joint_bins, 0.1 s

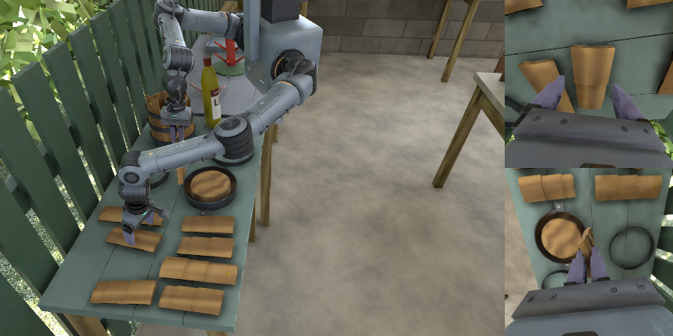R joints 110 -5 -101 87 -70 14 -63, 447 133 230, 12 14 -98, 92 -39 6, 14. L joints 83 34 -96 52 -69 5 61, 650 325 61, 14 -12 -98, 74 67 2, 86. Torso joints 488. Base. Camera 596 1142 970, -30 -69 -66, -92 40 -1

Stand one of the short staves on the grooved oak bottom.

127 124 126 122 128 132 132 1 126 127 129 124 129 129 132 235 129 128 128 128
